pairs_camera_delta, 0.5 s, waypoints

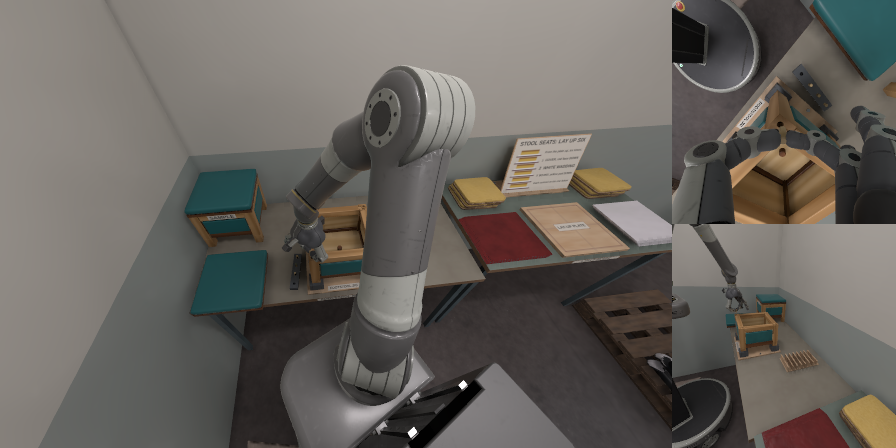R -93 104 848, -4 62 79, -71 -57 41, 3, tips 0 -15 157, 30 95 176, 0 11 159, -30 95 176. Base. Head -32 49. Camera 969, 0 -66 -75

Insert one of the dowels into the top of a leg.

position x=+2 y=+10 z=+11 rotation rx=+0.0 ry=+0.1 rz=+0.0 grip=-3 thumb thumb_x=+0 thumb_y=+16 thumb_z=-10 index index_x=+0 index_y=+0 index_z=+0 middle middle_x=+0 middle_y=-26 middle_z=-18 ring ring_x=+0 ring_y=+1 ring_z=-1 | base forward=+0 left=+0 turn_left=+0.0 | head pan=+0.2 tilt=+0.0
